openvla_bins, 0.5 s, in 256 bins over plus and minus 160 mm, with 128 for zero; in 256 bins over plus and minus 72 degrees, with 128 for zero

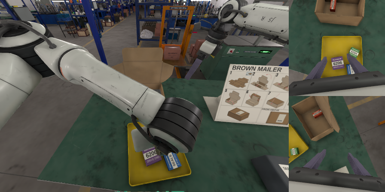R 256 -128 526, -15 60 79, 61 -57 55, 92. L 23 163 367, -8 48 88, 96 -21 21, 84. Base. Head 0 46. Camera 484, 0 -70 -72

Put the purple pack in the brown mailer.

128 128 128 128 128 128 183 134 164 128 126 126 125 168 128 128 128 128 128
